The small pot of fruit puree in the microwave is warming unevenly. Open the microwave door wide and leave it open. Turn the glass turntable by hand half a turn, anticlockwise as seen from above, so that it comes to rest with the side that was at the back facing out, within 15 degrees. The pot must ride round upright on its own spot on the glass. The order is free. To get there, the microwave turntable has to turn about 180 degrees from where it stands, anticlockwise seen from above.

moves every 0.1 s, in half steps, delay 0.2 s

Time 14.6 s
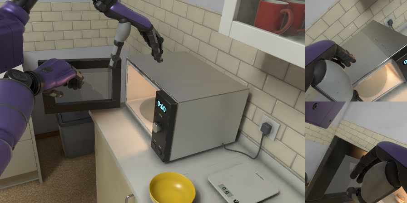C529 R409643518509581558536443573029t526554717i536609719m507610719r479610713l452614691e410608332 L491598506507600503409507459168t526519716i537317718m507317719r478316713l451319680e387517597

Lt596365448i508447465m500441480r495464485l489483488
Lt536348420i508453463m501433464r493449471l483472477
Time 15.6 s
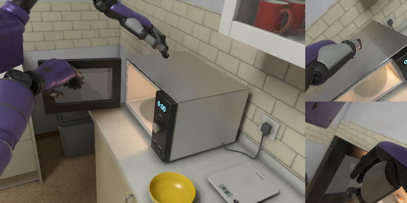C529 R409643518509581558536443573029t526554717i536609719m507610719r479610713l452614691e410608332 L491598506506600503409507459005t597344650i532311716m506314718r472303706l433306670e387517596

Lt463544491i500512497r504524441l517540429
Lt484519492i500506498m501502491l506504465
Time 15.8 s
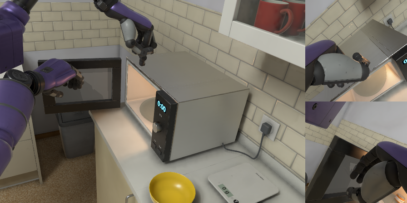C529 R409643518509581558536443573029t526554717i536609719m507610719r479610713l452614691e410608332 L490598506505600503409506459000t566391653i530405721m509418658r481423656l448417659e387517596

Lt493504496m501503494r500501492l502500489
R500500496 Lt496503495m501501496
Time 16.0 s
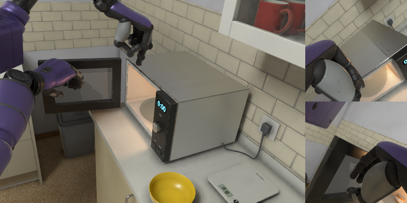C529 R409643518509581558536443573029t526554717i536609719m507610719r479610713l452614691e410608332 L491598506506600503409507459000t542419646i530407720m510423639r483429622l460432610e387517596

R502502485 Li500503499m500500492
R506502468498504501500
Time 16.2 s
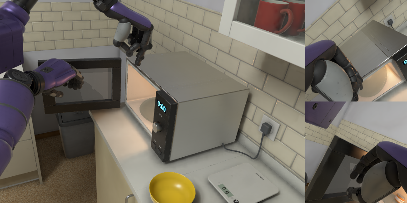C529 R409643518509581558536443573029t526554717i536609719m507610719r479610713l452614691e410608332 L491598506506600503409507460000t540420643i530414718m511425636r483430618l461432605e387517597

R513506445499506503500
R519508425500508504500
